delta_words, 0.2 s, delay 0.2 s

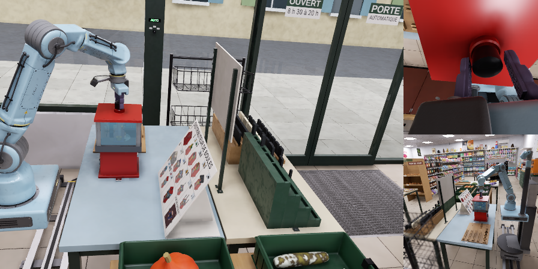R -302 518 1381, 0 100 1, 51 0 -86, 43. Base. Camera 1625, 4 42 91, 100 -9 0

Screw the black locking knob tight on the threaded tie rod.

R left 11 near 14 ccw 48 B500500500
